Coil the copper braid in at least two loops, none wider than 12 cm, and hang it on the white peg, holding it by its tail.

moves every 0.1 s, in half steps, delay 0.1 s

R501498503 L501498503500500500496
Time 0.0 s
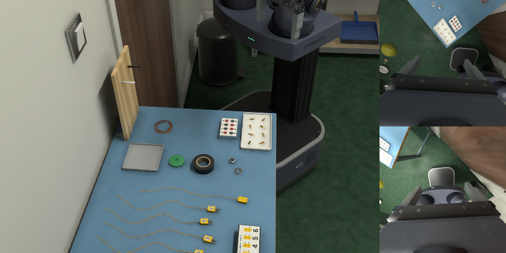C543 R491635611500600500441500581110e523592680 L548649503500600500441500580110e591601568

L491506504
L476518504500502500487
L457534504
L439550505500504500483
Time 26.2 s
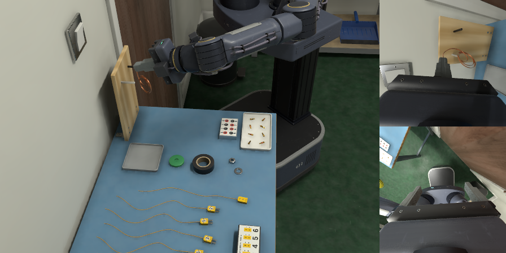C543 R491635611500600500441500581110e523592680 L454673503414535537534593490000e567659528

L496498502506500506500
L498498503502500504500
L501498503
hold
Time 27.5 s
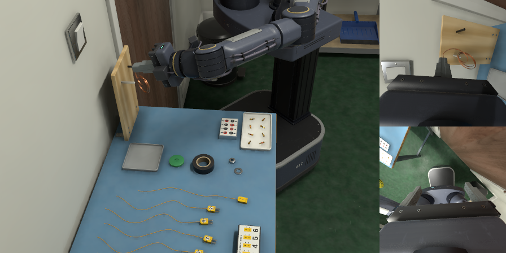C543 R491634611500600500441500581110e523592680 L452673502412530538530595495000e565662527

L470506503
L471504501
L477502500503496502500
L484502499510494504500
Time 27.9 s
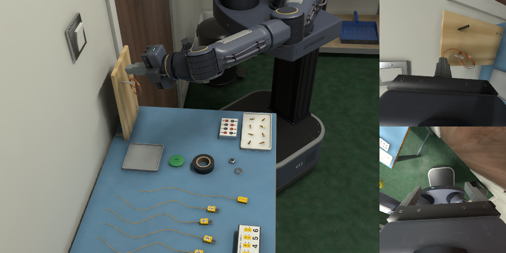C543 R491635611500600500441500581110e523592680 L447675502413530539531595495000e558663530

L491500499511492505500
L493500500511492505500
L494500501511494505500
L493504500511494505500
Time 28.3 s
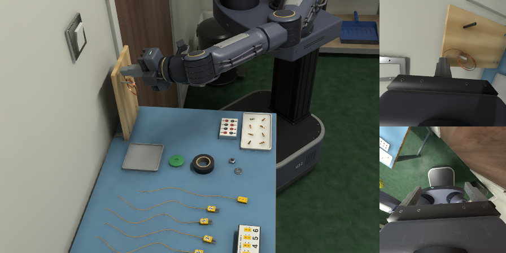C543 R491634611500600500441500581110e523592680 L444675502410525536528596504000e558666530

L493510496511492502500
L497518493511494502500
L498522492508496502500
L500524493506498501500
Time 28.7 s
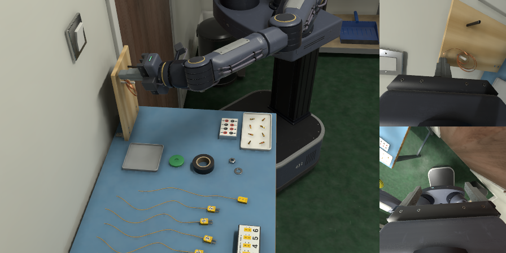C543 R491634611500600500441500581110e523592681 L443678500408520534526596513000e558669529

L499512497
hold
hold
hold
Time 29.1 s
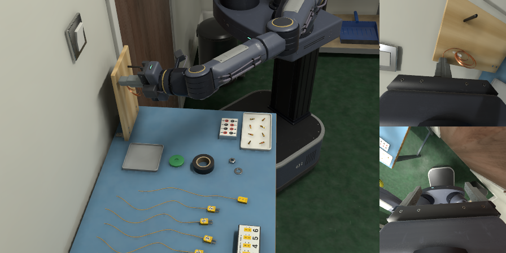C543 R491634611500600500441500581110e523592680 L442681499408518534525595516000e557671530

hold
hold
hold
hold
